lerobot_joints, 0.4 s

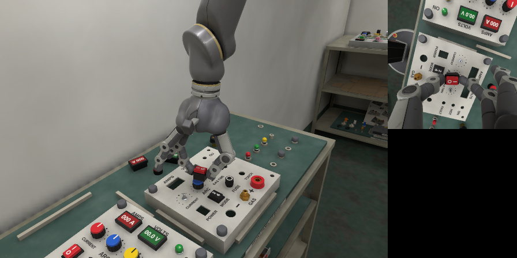R joints -15 38 -3 119 18 26 -34, 510 135 126, 1 14 -99, 96 29 5, 29, tips 0 -28 175, 30 95 176, 0 24 177, -30 102 174. Torso joints 942. Base. Camera 179 510 501, 60 -65 -48, -75 -66 -5
{"j1.pos": -14.9, "j2.pos": 38.1, "j3.pos": -2.9, "j4.pos": 119.1, "j5.pos": 18.4, "j6.pos": 26.2, "j7.pos": -34.0, "grip.pos": 19, "thumb_x.pos": 0.0, "thumb_y.pos": -27.9, "thumb_z.pos": 175.2, "index_x.pos": 30.3, "index_y.pos": 94.8, "index_z.pos": 176.1, "middle_x.pos": 0.0, "middle_y.pos": 24.2, "middle_z.pos": 177.3, "ring_x.pos": -30.3, "ring_y.pos": 102.0, "ring_z.pos": 174.0, "t1.pos": 941.5, "forward.pos": 0.0, "left.pos": 0.0, "turn_left.pos": 0.0}

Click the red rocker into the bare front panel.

{"j1.pos": -17.6, "j2.pos": 40.2, "j3.pos": 0.9, "j4.pos": 124.9, "j5.pos": 32.3, "j6.pos": 14.4, "j7.pos": -21.3, "grip.pos": 9, "thumb_x.pos": 0.0, "thumb_y.pos": -19.7, "thumb_z.pos": 172.7, "index_x.pos": 30.3, "index_y.pos": 94.6, "index_z.pos": 176.2, "middle_x.pos": 0.0, "middle_y.pos": 11.4, "middle_z.pos": 173.1, "ring_x.pos": -30.3, "ring_y.pos": 108.4, "ring_z.pos": 169.6, "t1.pos": 941.6, "forward.pos": 0.0, "left.pos": 0.0, "turn_left.pos": 0.0}
